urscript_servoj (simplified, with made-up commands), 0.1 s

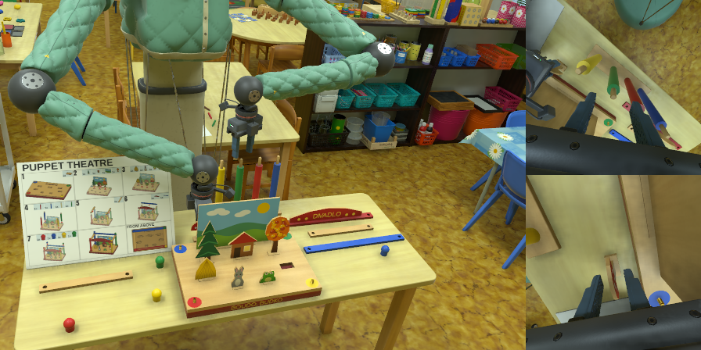R joints 58 32 -98 97 -122 70 -13, 652 -67 63, 0 -1 -100, 100 -8 0, 32. L joints 64 42 -92 125 62 -85 109, 548 89 260, 0 0 -100, -42 91 0, 51. Torso joints 911. Camera 1790 -391 1006, -77 35 -53, 35 93 11
right: servoj([1.0188, 0.5590, -1.7152, 1.6928, -2.1310, 1.2253, -0.2222])
right: rq_move(182)
left: servoj([1.1190, 0.7371, -1.6108, 2.1764, 1.0862, -1.4824, 1.9007])
left: rq_move(138)
set_torso([0.911])

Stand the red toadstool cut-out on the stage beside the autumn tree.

right: servoj([1.0160, 0.5579, -1.7160, 1.6894, -2.1347, 1.2214, -0.2221])
